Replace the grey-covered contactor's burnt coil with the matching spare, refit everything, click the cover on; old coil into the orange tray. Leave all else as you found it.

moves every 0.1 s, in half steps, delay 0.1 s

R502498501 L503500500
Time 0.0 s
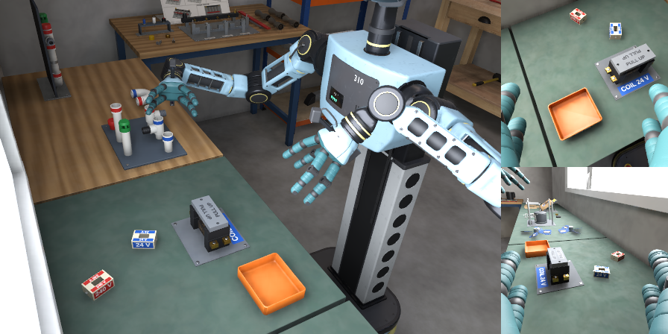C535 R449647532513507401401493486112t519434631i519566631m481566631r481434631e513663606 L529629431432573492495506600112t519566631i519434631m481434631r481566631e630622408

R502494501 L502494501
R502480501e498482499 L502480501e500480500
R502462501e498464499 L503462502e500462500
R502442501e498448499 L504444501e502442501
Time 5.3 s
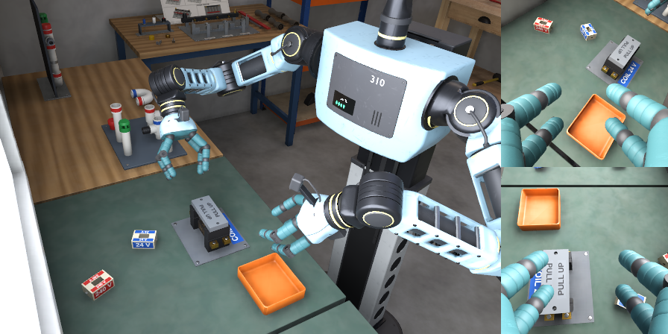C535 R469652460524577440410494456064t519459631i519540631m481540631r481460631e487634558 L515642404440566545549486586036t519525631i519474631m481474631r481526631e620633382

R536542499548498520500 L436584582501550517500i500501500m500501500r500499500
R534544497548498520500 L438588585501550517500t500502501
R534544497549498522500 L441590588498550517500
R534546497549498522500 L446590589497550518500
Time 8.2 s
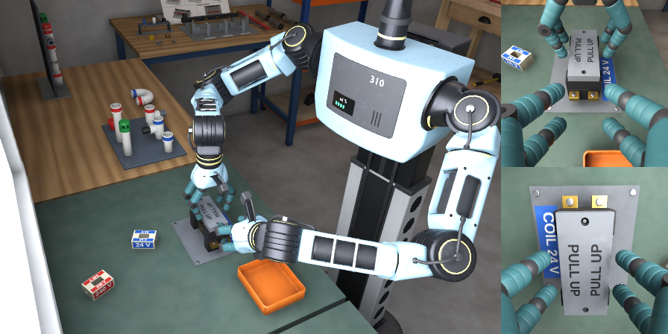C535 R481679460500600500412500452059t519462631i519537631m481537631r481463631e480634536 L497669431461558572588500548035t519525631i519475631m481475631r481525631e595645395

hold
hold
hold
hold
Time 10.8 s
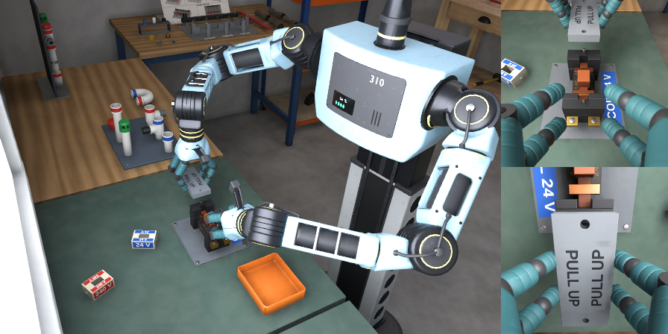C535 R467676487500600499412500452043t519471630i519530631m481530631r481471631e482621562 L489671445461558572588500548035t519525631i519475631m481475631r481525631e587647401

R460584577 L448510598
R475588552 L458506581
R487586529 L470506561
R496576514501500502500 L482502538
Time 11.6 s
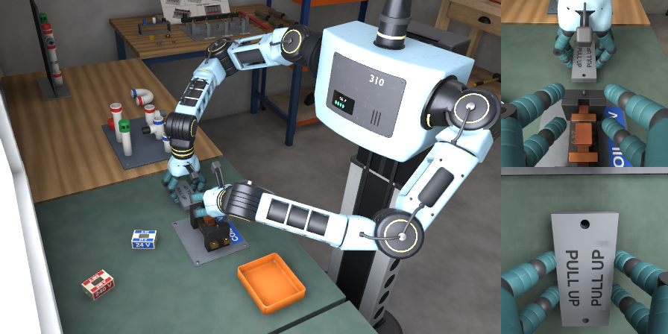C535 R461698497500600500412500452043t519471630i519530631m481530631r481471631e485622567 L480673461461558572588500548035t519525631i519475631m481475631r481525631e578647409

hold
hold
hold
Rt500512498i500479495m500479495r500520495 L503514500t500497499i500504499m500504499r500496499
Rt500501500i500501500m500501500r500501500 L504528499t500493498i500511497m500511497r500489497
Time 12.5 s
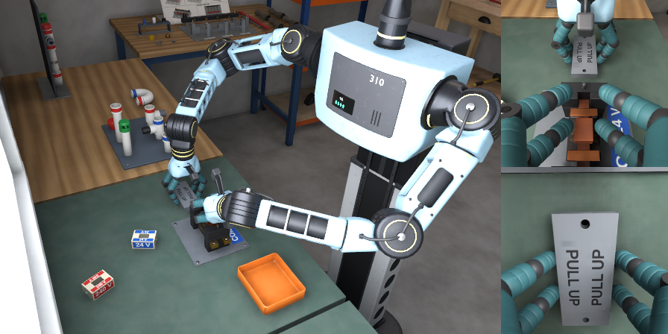C535 R461697497500600500412500452052t519466630i519535631m481535631r481467631e485622567 L480679461461557572588500548019t519519629i519483629m481483629r481516629e578648411

R504440499i500504500m500504500r500495500 L503522500
R503438497t500498501i500501500
R502454499
hold
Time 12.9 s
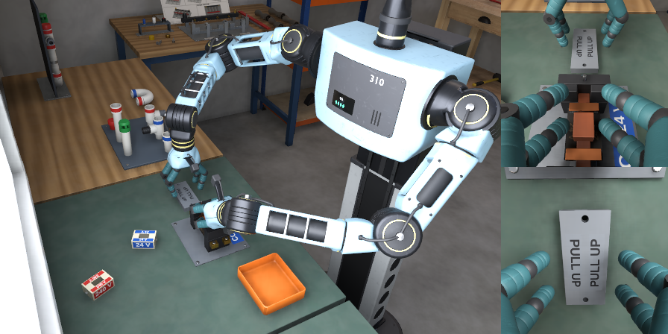C535 R461689497500600500412500452060t519462631i519538631m481538631r481462631e485618568 L481682461461557572588500548029t519523631i519478631m481478631r481522631e578648412

R503488500
hold
L503498500501500502500
hold
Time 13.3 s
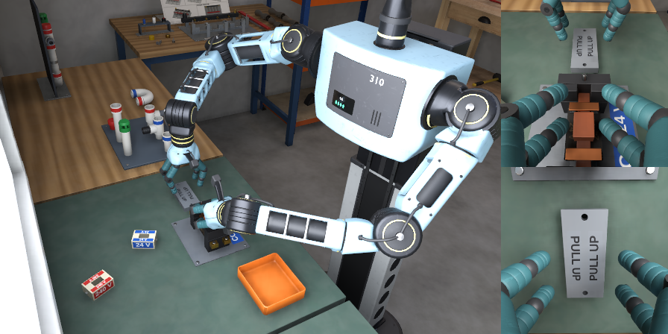C535 R461688497500600500412500452060t519462631i519538631m481538631r481462631e485618569 L480682461461557572588500548029t519523631i519478631m481478631r481522631e578648412

hold
hold
Lt500496500i500504500m500504500r500496500
hold
Lt500496500
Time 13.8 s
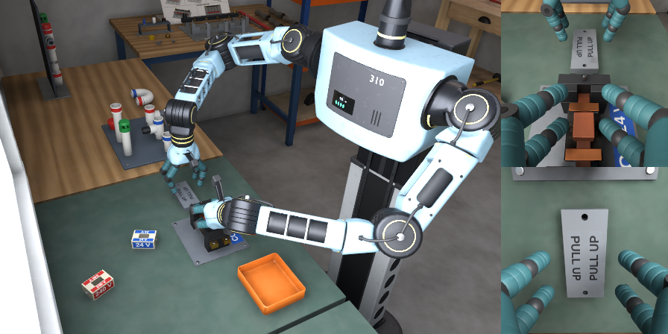C535 R461688497500600500412500452060t519462631i519538631m481538631r481462631e485618569 L480682461460557572588500548026t519521631i519479631m481479631r481521631e579648412

Lt500496500i500504500m500504500r500496500
Lt500498499i500503499m500503499r500497499
Lt500489496i500517494m500517494r500483494
Lt500497500i500505499m500505499r500495499
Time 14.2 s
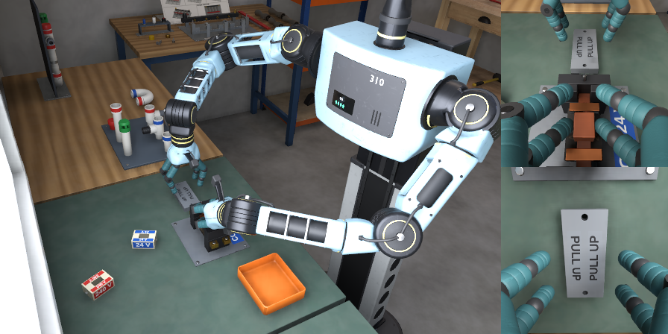C535 R461688497500600500412500452060t519462631i519538631m481538631r481462631e485618569 L480682461460557572588500548018t519517630i519483630m481483630r481517630e579648412

Lt500489496i500516493m500518492r500482492
Lt500485493i500522487m500530484r500470484
Lt500487494i500519490m500527486r500473486
L503494500t500508504i500488506m500500502r500500502
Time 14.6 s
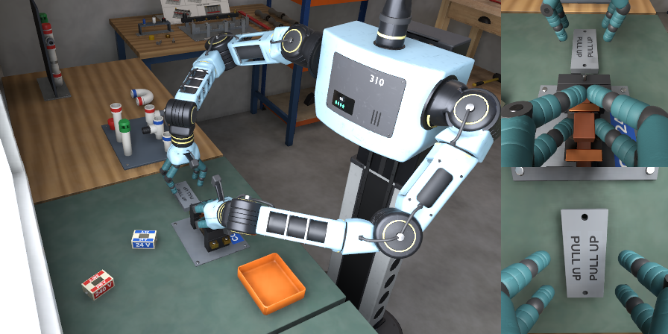C535 R461688497500600500412500452060t519462631i519538631m481538631r481462631e485618569 L480682461460557572588500548000t519507627i519497625m481485630r481515630e579648412

L503476500t500509504i500487506
L502454499r500500501
L503432497r500499500e494490487
R503496500 L506422492e496486483
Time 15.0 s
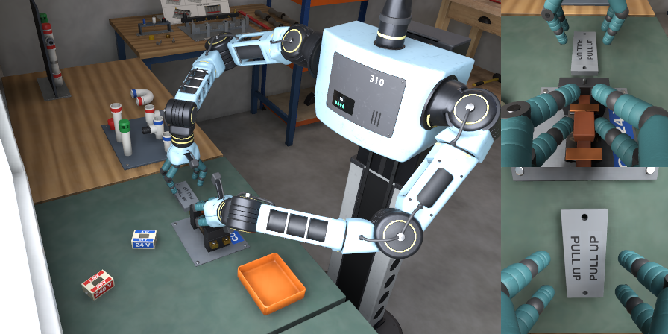C535 R461688497500600500412500452060t519462631i519538631m481538631r481462631e485618569 L480678461460557572588500548014t519516631i519486631m481483632r481517632e578648410

R505478496 L515430472t500499500i500499500m500502499e505488475
R510456487 L526442447t500499500r500498499e516488466
R522434464 L536456415m500503498
R537424438 L548462389r500497499
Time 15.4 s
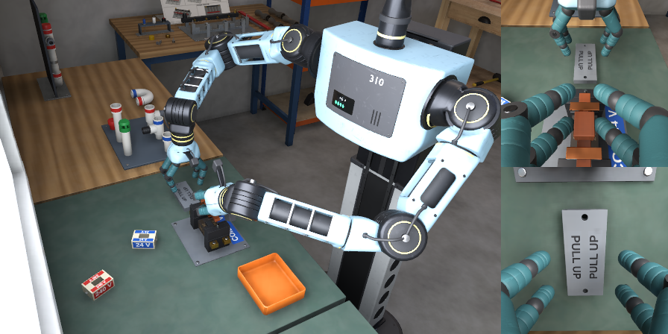C535 R461684496500600500412500452060t519462631i519538631m481538631r481462631e484617568 L482668457460557572588500548015t519515631i519484631m481483632r481517632e581646405

R552432410e474538431 L554466371
R561448389 L558468366m500503499
R568468376 L558468363r500496499
R570484371 L558468363
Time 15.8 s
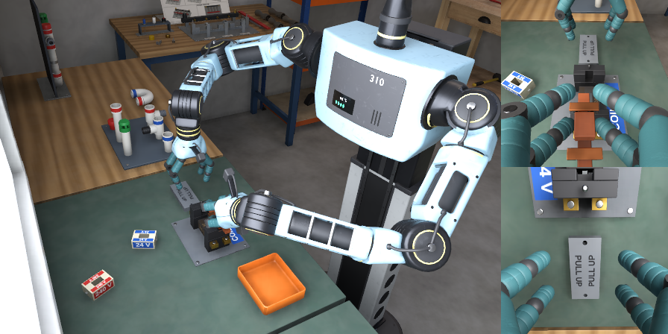C535 R468675483500600500412500452060t519462631i519538631m481538631r481462631e480624556 L490663438460557572587500548015t519515631i519484631m481483631r481517632e589644396

R568496378 L559468362m500504499
R564508392 L559468362r500496498
R548532421 L559468362
R535558448 L559468362
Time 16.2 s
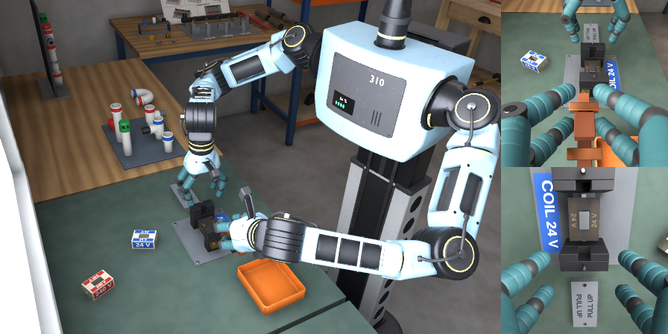C535 R478674465500600501412500452060t519462631i519538631m481538631r481462631e479632539 L499658417460557572588500548015t519515631i519484631m481484631r481517631e596639389

R519578473 L558466363r500495498
R509588490 L558468363
R503582497 L556468367m500505499r500495499
R501570502 L556470373
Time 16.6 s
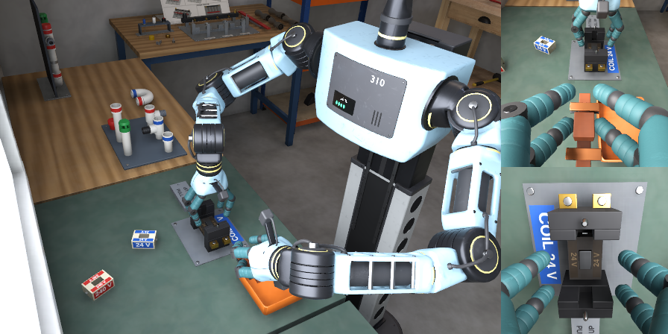C535 R481686460500600501412500452060t519462631i519538631m481538631r481462631e482636536 L507654396460557572588500548015t519515631i519484631m481483631r481516631e600634384

R501546502 L547474393
R501526502 L537480417
L523486450
Lm500506498
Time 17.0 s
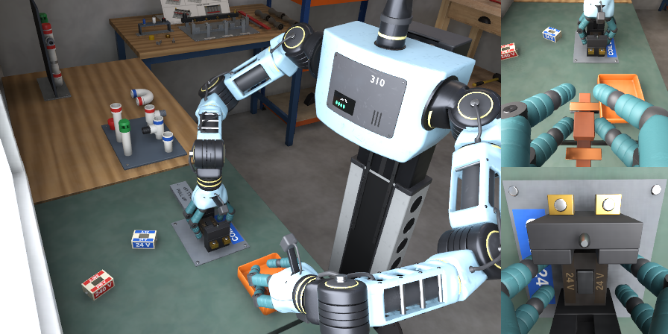C535 R481693460500600501412500452060t519462631i519538631m481538631r481462631e483638536 L514650379460557572588500548015t519515631i519484631m481484632r481516631e600629381

L505496491
L504498499499500498500r500494498
L503500500
hold
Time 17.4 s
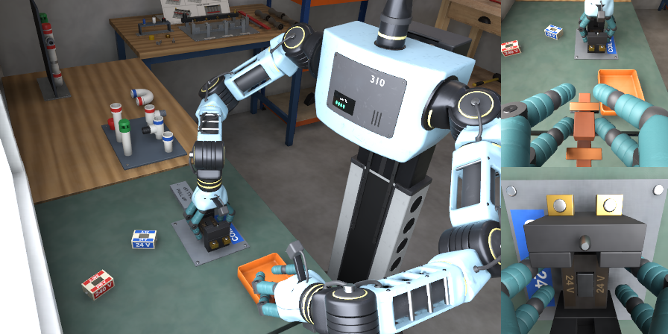C535 R481693460500600500412500452060t519462631i519538631m481538631r481462631e483638536 L515649377461557572588500548015t519515631i519484631m481484631r481516631e600628380

Lm500506498
hold
Rt500506500i500494500m500494500r500506500
Rt500512500i500488500m500488500r500512500 Lm500507497
Rt500512500i500488500m500488500r500512500 Lr500493498
Rt500504500i500496500m500496500r500504500
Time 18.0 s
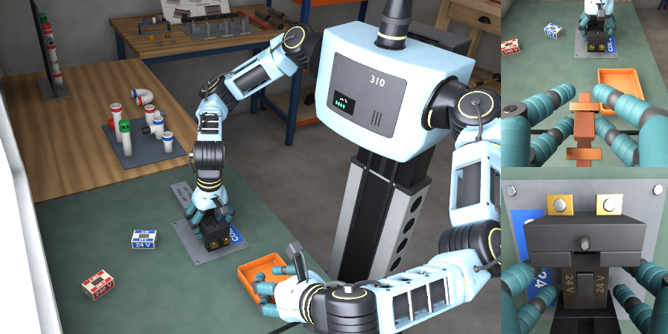C535 R481693460500600500412500452046t519469632i519532631m481532631r481468631e483638536 L515650377461557572588500548015t519515631i519484631m481484631r481516631e600628380

Rt500509498i500487497m500487497r500513497
Rt500519493i500472490m500472490r500528490
Rt500528489i500460481m500460481r500540481
Rt500525489i500462482m500463482r500537482
